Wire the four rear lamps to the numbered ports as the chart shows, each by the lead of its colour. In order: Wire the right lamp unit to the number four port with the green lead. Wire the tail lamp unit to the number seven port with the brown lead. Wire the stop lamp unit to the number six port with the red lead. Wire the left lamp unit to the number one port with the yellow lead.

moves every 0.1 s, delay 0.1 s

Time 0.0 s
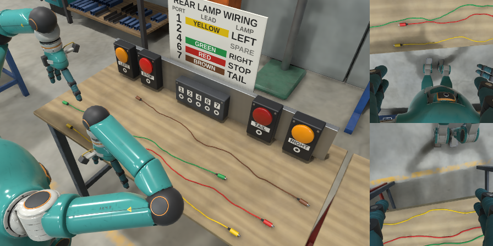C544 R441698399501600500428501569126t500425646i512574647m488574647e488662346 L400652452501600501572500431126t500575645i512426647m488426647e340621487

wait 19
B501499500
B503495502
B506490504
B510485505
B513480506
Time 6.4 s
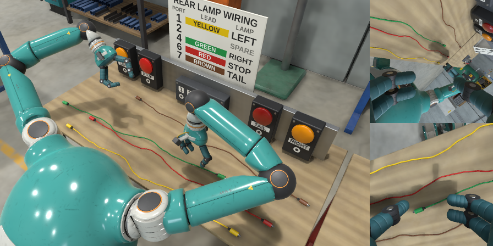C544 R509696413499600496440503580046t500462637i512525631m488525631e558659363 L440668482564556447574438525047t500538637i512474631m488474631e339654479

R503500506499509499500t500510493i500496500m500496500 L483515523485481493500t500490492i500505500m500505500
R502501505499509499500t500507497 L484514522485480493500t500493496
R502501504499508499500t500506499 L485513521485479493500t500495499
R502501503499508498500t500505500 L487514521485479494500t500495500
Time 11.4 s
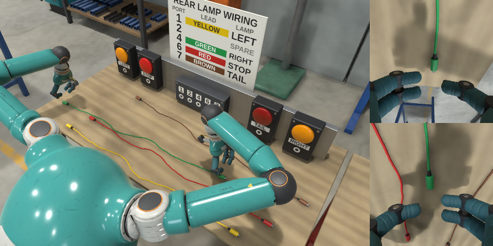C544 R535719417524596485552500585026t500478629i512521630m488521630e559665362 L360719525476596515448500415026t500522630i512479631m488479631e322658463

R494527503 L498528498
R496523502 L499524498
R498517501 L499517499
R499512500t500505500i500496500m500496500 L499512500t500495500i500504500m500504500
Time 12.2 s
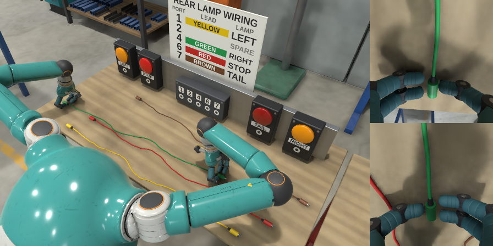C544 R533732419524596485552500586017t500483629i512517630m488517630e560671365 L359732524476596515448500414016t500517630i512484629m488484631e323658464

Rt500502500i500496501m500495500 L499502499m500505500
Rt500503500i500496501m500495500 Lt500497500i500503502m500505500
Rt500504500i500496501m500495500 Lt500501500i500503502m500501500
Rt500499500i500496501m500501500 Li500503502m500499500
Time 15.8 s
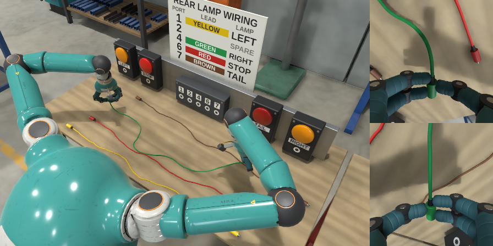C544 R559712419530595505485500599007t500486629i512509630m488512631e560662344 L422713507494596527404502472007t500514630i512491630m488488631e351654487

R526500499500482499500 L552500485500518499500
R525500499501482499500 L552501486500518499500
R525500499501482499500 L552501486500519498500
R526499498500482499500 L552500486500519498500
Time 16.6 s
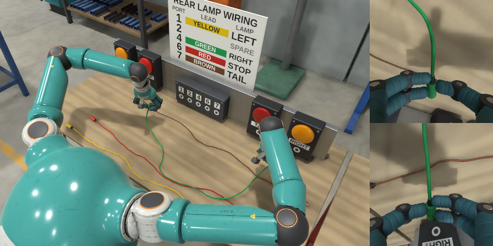C544 R581712418524595520436500577007t500486629i512508630m488511631e558662332 L468713494511596526404504527007t500514630i512491630m488488631e389652494

R527502501500483499500 L552500486500518499500t500486492i500509495e542504497
R527505503500484499500 L552501487500518498500t500486491i500510494m500513493e541506495
R524509506500487499500 L551503489500518498500i500510495m500512494e540507493
R519512509500491499500 L547506492500516499500t500486491m500513493e537509492
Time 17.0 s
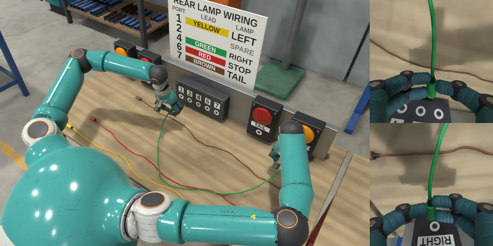C544 R591714419520595525422500562007t500486629i512508630m488511631e558662333 L488713489517596522413505549006t500513630i512491630m488488631e403654493

R514513511 L537513501500511499500t500484489i500512493m500515491e530510493
R510514511 L527519510500506499500t500482488i500513492m500516491e521514496
R506511509 L517518514t500482487i500514492m500517490
R504508506 L510514511
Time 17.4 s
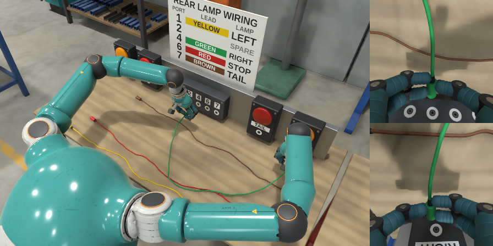C544 R597720424519595526418500558007t500486630i512508630m488511631e560666339 L503720491521596519421505561006t500513630i512492630m488488632e418660490

R502503503 L504507506t500483488i500513492m500516490
R501501501500499500500 Lt500486491i500510494m500513493
hold
R500500500500500500500
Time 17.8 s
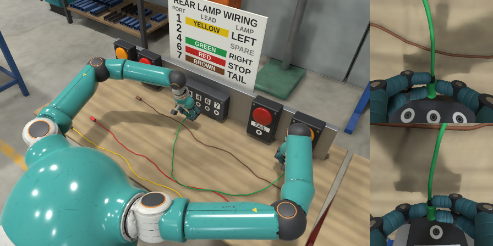C544 R598721425519595526418500557007t500486630i512508630m488511631e560667340 L505722493521596520421505561006t500513630i512492630m488489632e418661490

hold
L500500500
R500500500 L501500501
R501500505 L503499505500501500500
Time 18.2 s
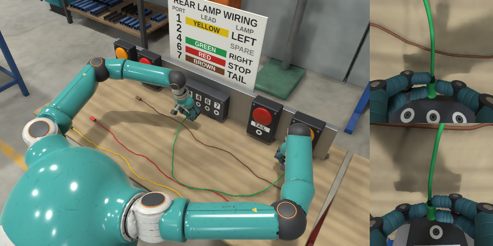C544 R598721425519595526418500557007t500486630i512508630m488512631e560667340 L505722493521596520421505561006t500513630i512491630m488489632e418661490

R503500510500501500500 L505498510
R505500513500502500500 L507498514
R506500514 L508498514
R505501514500501500500 L508498513
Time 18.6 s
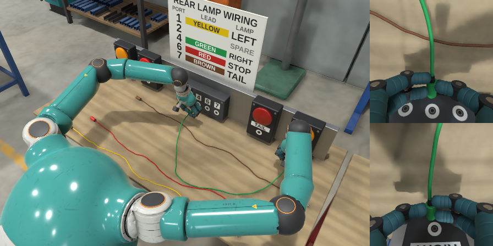C544 R600721430519595526419500558007t500486630i512508630m488512631e561668345 L507721498521596519421505561006t500513630i512491630m488489632e421662489

R505501512 L507498513
R505500509 L506499511
R505500507 L505500508
R504500506501501499500 L504500506
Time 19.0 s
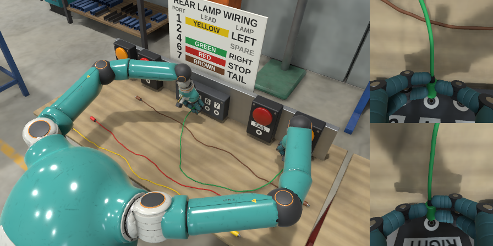C544 R602721434519595526419500559007t500486630i512508630m488512631e561669350 L510720502521596519421505561006t500513630i512491630m488489632e423663488

R503500505 L504500505
R503499505500500500500 L504500504
R504499505 L504500505
R504500506 L504500506t500485490i500512493m500514491
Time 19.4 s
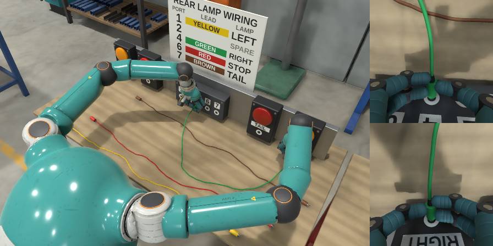C544 R603721436519595526420500559007t500486630i512508630m488512631e561670353 L511720504521596519421505561006t500513630i512491630m488489632e425664487

R505500507t500515490i500490494m500485492 L505500508t500483488i500513492m500515490
R507500509t500517489i500489493m500484491 L507500509t500482487i500515491m500517489
R507500510t500519487i500487492m500483490 L508500511
R507500509
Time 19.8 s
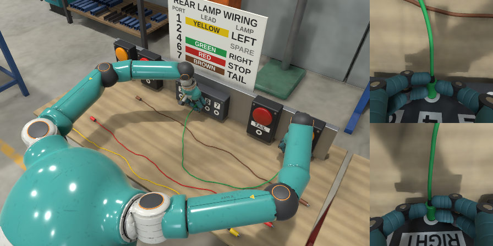C544 R604721437519595525420500559007t500486630i512508630m488512631e561671356 L512720506521596519421505561006t500513630i512491630m488489632e427665486

Rm500482490
R503500505 L504501506
R501500502e500495497 L502501503
R500501500 L501501501
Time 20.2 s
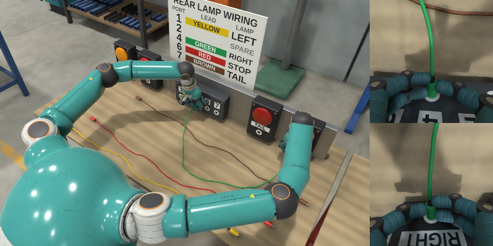C544 R604721437520595526420500559007t500486630i512508630m488512632e561670355 L512720506521596519421505561006t500513630i512492630m488489632e426665487

R498501498 L500500500
L500500500
Rt500518488i500488493m500483490
Rt500519487i500487492m500482489
hold
Li500514491
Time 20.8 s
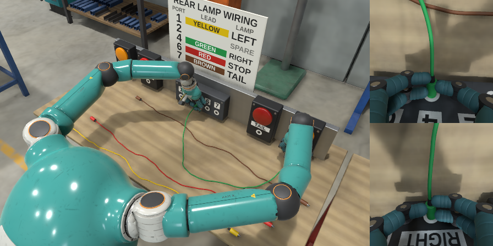C544 R604721437520594526420500559006t500486630i512508630m488512632e561670354 L512720506521596520421505561006t500513630i512492630m488488632e425665487

R499501500t500514490i500492494m500487492 Lt500487491i500509494m500512492
R500501500t500503496i500502498m500498496 L501501501t500497497i500499498m500502496
Rt500495499i500509500m500506498 Lt500505500i500491500m500494498
Rt500494500i500510501m500507499 L501500500t500507500i500490500m500493499
Rt500493501i500509501m500507500 Lt500507501i500490501m500493500
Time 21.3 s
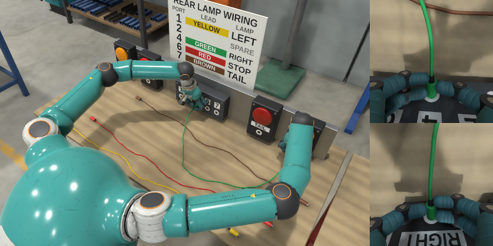C544 R604721437520595526420500559011t500485629i512512629m488514630e561670354 L512720506521596520421505561011t500515629i512487630m488486630e426665487

R500499500t500497501i500504501m500503501 L500499500t500504500i500496501m500497501
Lt500501500
R499498499t500501500 L499499499t500499500i500501500e499496500
R495498493 L495498493e495494502
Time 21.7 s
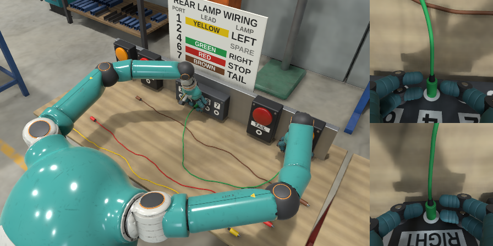C544 R604721437520595526420500559021t500480630i512519631m488518631e561670354 L512720506521596519421505561022t500520629i512481631m488482631e426665487

R490495486 L490495488e490491504
R486485481 L486486483
R484475478500502500500t500497500i500502500m500503500 L483477480t500503500i500497500m500497500
R487473475500509501500 L477472484500494501500
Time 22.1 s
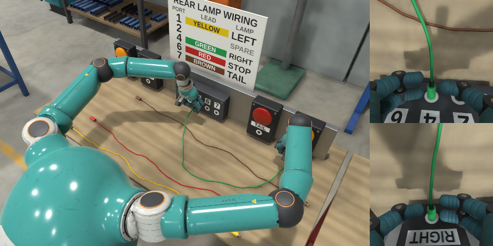C544 R599715430520594526420501560021t500480630i512519631m488519631e560665345 L507714499522596520421505561021t500520630i512481630m488481631e420659489

R492477474500518501500i500502500 L471473493500487501500
R497486478500523501500 L468484504499481501500i500499500
R501494482500526502500 L468495514499477501500
R504499485500527502500 L468501519500475502500e482495504
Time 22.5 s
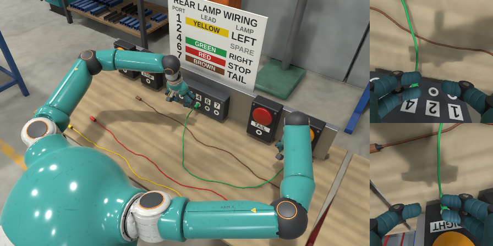C544 R597708420526595519443499582026t500478630i512521631m488521631e559662338 L493707500515596524408505539026t500522630i512479631m488479631e410653491

R505500485500526501500 L468502520500474502500e482494503
R505501484500526501500 L468501520500474502500e483496503
R505500485500527501500 L468501520500475501500e482496503
R505502486499527501500 L468503519500475501500
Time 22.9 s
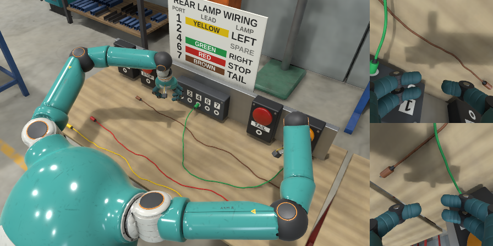C544 R599708413530595508480499598026t500478630i512521631m488521631e559662338 L479708508504596527400503502026t500522630i512479631m488479631e403652492

R505501486499527501500 L468502520500474502500
R505501485500526501500 L468502520500474502500
R506501485500526501500 L467502520500475502500
R506502484500527501500 L467502520500475502500
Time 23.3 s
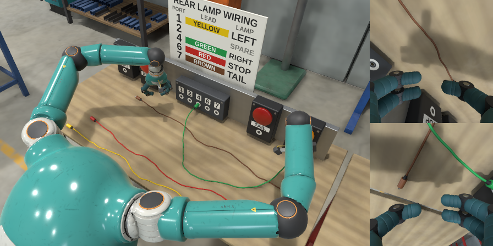C544 R601708406529596495519499598026t500478630i512521631m488521631e559662339 L465709517491596526407502464026t500522630i512479631m488479631e396652494

R506503484500527500500e500498503 L468502520500475501500
R506504483500526500500 L468504522501475501500
R505506481500525501500 L468508524501476501500e487501501
R504513478500521501500 L473514524500483501500
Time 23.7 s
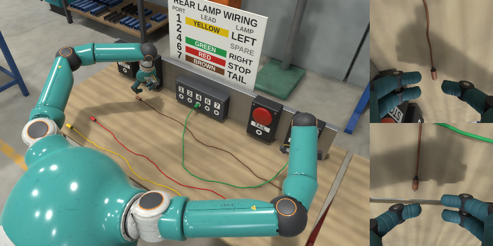C544 R603710398524596484555499583026t500478630i512521631m488521631e559662339 L450711526481596521426501432026t500522630i512479631m488479631e390653495

R504517476500516501500 L480518522500490501500
R502517480500508500500 L487518518
R501514487500502500500 L493514512
R500508493 L497508506
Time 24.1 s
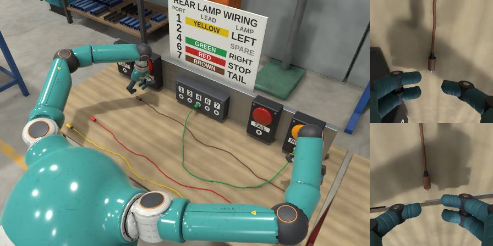C544 R604717390521596481567500574026t500478630i512521631m488521631e559663334 L444718534479596519433500426026t500522630i512479631m488479631e387656496

R500503498
hold
hold
R497508502 L501507498
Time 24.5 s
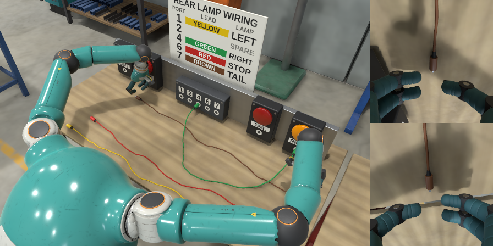C544 R604718389521596481567500574026t500478630i512521631m488521631e559663334 L444719534479596519433500426026t500522630i512479631m488479631e387657496

R494517504 L502516496500499500500
R493525505500499500500 L503524495
R493528505 L503525496
R495524503 L502521497
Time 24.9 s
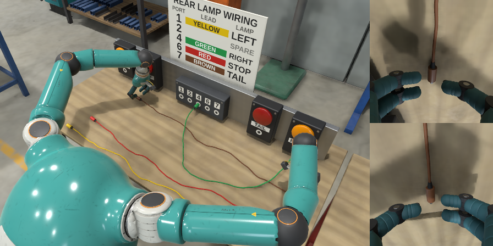C544 R602726391521596481567500575026t500478630i512521631m488521631e559665334 L445726533478596519433500425026t500522630i512479631m488479631e388659496

R498516501t500506500i500495500m500495500 L500514499t500495500i500504500m500504500
R500508500 L499508500t500494500i500505500m500505500
R500504500t500506500i500495500m500495500 Li500505500m500505500
Ri500495500m500495500 L500502500t500497500i500505500m500505500
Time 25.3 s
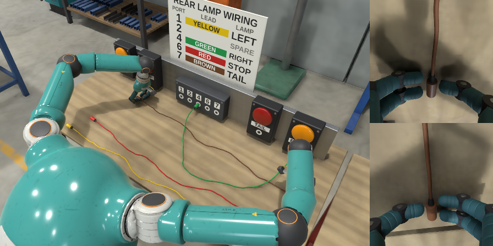C544 R601732392522596481566500575016t500483630i512516630m488517631e559667334 L445731533479596519433500425017t500517630i512483630m488483631e388662497

Rt500502500i500495501m500495500 Lt500498500i500504501m500505500
Rt500502500i500495501m500495500 Lt500498500i500504501m500505500
Rt500503500i500496501m500495500 Lt500497500i500504501m500505500
Rt500499499i500496500m500499499 Lt500496500i500504501m500505500
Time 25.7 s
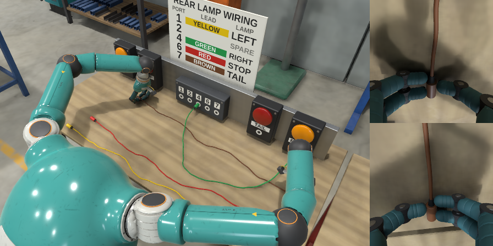C544 R601732392522596481566499575009t500485630i512511630m488512631e559667334 L445731533479596519433500425010t500515630i512488630m488488631e388662497

Rt500502497i500498499m500497498 Lt500501500i500504501m500500499
R500500500t500509493i500494496m500492495 L500500500t500500499i500499500m500501499
R500499500t500516490i500490494m500487493 Lt500493495i500504497m500507496
Rt500518489i500487492m500485491 L500499500t500486491i500508495m500512494
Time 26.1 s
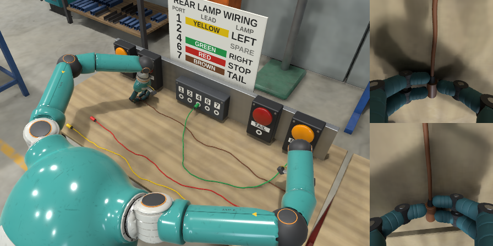C544 R601732392521596481566500575007t500486629i512509629m488512630e559667334 L445731533479596519433500425008t500515629i512490630m488489631e388662497

Rt500514491i500490494m500487493 Lt500482488i500513492m500515491
R500499500t500513493i500491496m500488494 Lt500484489i500512493
R500499500t500513492 L500499500t500487492i500509496m500513494
R499497501 L500498500
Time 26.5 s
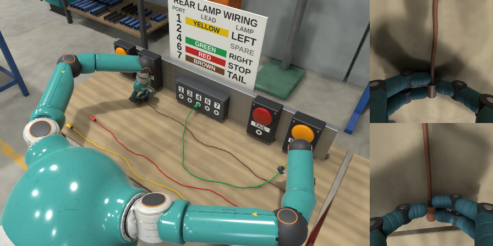C544 R601731392522596481566500575007t500486629i512509630m488512631e559667334 L445731533479596519433500425007t500514630i512491629m488488631e389662497

R499495501 L501495499
R499492501 L502491498t500486491m500513493
R498489502 L502488498
R497486502 L502486498e502491498
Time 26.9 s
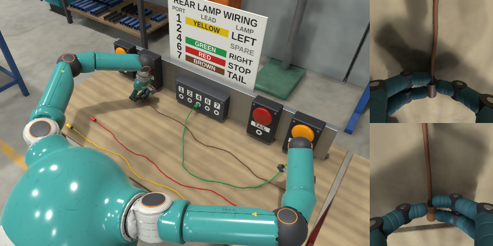C544 R601728392521596481566500575007t500486629i512509630m488512631e559666334 L446727532479596519433500425007t500514630i512491630m488489632e389661497

R497485503 L503486498
R498487502 L503487498
R498490502 L502489498
R499494501 L501494499
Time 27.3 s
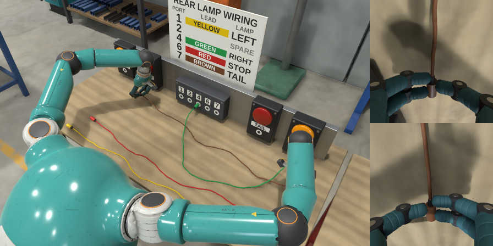C544 R600723393522596481566500575007t500486629i512509630m488512631e559665335 L447722531479596519433500426007t500514630i512491630m488489632e389658496

hold
hold
hold
R496495505500496500500e499494501 L505495496500503500500
R492490510500491500500e499493502 L511489491500506500500
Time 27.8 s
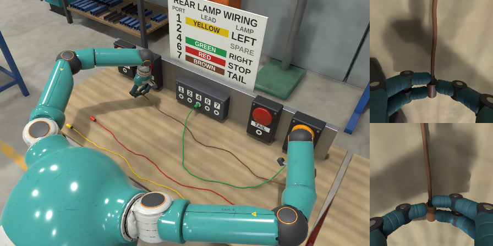C544 R599721394522596482565500576007t500486629i512509630m488512631e559664335 L448721530479596519432500427007t500514630i512491630m488489632e390657496

R488485516500485500500 L518482485500511499500
R484484521500480500500 L525479480500515499500
R481483526500477500500 L533481475500520499500
R479487528499475500500 L538487471500523499500e520491495
